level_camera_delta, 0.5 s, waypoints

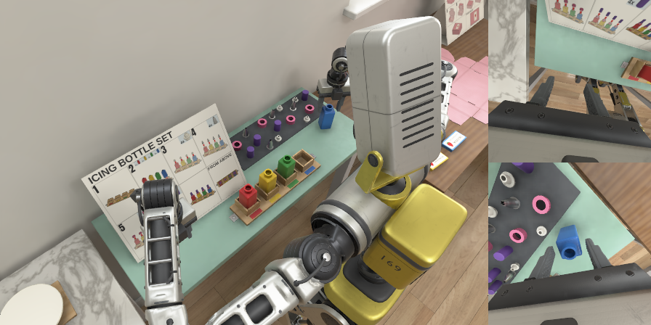R 315 855 917, 1 100 0, 100 -1 9, 60. L -161 754 344, -1 100 0, 74 0 67, 57. Base. Camera 947, 0 79 61, 100 0 0

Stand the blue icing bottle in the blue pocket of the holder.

R500519500500500500500 L500500501499501499500 B500500500
